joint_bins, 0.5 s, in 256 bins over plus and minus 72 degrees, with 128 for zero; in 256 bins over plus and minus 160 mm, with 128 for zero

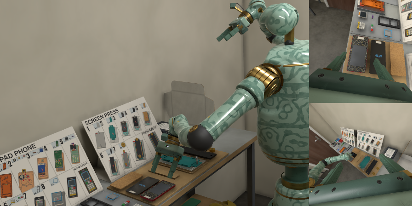R joints 105 39 -50 126 -116 92 24, 368 -35 1406, 47 68 -56, 74 -65 -17, 110. L joints 32 60 -51 110 80 -135 -4, 379 453 936, 3 60 -80, 100 -6 0, 82. Torso joints 417. Base. Camera -635 1601 1705, 64 -71 -29, -76 -64 -8

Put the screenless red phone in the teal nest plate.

128 128 128 128 128 128 128 255 128 127 127 126 129 126 133 191 128 128 128 128
